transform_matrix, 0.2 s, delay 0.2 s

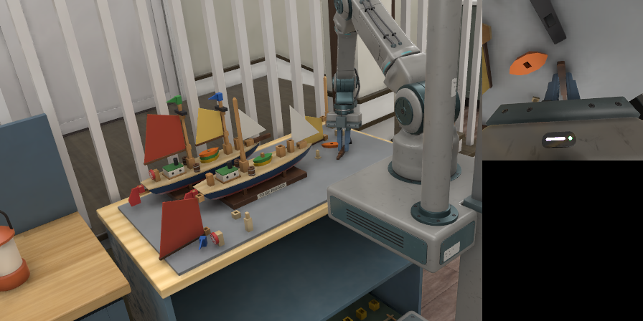R 504 -170 26, -10 18 -98, -87 -49 0, 12. Base. Camera -566 868 703, 78 -46 -42, -55 -82 -13
matrix: 0.479 -0.872 -0.102 0.504 -0.854 -0.490 0.179 -0.170 -0.206 0.001 -0.979 0.026; gripper: 0.012
base: 0.000 0.000 0.000

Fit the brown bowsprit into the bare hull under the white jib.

matrix: 0.390 -0.917 -0.082 0.508 -0.898 -0.399 0.187 -0.161 -0.205 0.001 -0.979 0.057; gripper: 0.000
